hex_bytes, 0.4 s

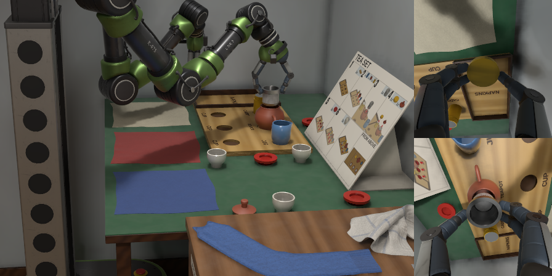R 212 622 2042, 0 100 0, -100 0 0, 51, tips 0 -34 145, 12 35 146, -12 34 146. L -31 651 2292, 0 100 -1, 8 1 100, 47, tips 0 34 145, 12 -32 146, -12 -29 146. Base. Camera 763, 1 36 93, 100 -2 0

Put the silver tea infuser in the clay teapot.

80E7F5873800800800B51800800800800800800800800800800800800800800800BE3800800800800800800800800800800800800
